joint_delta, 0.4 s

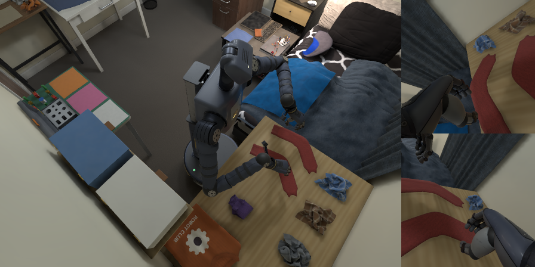R joints 20 33 -39 126 22 -75 26, 469 -93 102, 13 6 -99, 88 45 15, 31, tips 15 25 124, 21 70 125, 4 71 125, -12 73 122, -28 75 109. L joints 42 56 -60 133 29 -85 69, 445 196 121, 0 0 -100, -100 -2 0, 42, tips 15 -17 125, 21 -73 126, 4 -75 125, -13 -75 122, -28 -76 110. Torso joints 720. Base. Camera 280 -610 1310, -24 37 -90, 87 49 -3

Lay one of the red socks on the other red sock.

R525499503466539506474505t500496500i500502501m500501500l500500500 L499505483515526574402489t500493499i500503500m500503499r500502500l500501500
